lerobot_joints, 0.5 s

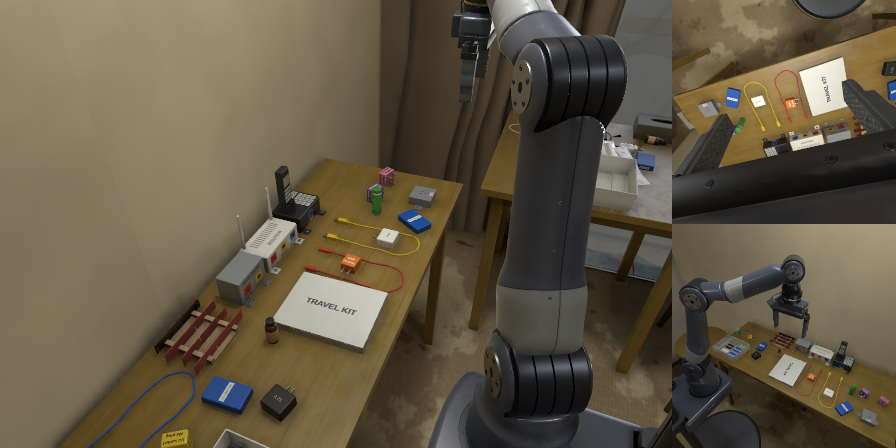R joints 63 22 45 0 113 -63, 254 -383 570, 0 0 -100, 0 100 0, 110. Torso joints 565. Base. Camera 111 464 894, 36 -71 -60, -91 -42 -4
{"j1.pos": 63.1, "j2.pos": 22.0, "j3.pos": 44.6, "j4.pos": 0.0, "j5.pos": 113.3, "j6.pos": -63.1, "grip.pos": 100, "t1.pos": 564.6, "forward.pos": 0.0, "left.pos": 0.0, "turn_left.pos": 0.0}

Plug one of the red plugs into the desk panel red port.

{"j1.pos": 63.1, "j2.pos": 22.0, "j3.pos": 44.6, "j4.pos": 0.0, "j5.pos": 113.4, "j6.pos": -63.1, "grip.pos": 100, "t1.pos": 564.6, "forward.pos": 75.8, "left.pos": -121.4, "turn_left.pos": 0.2}
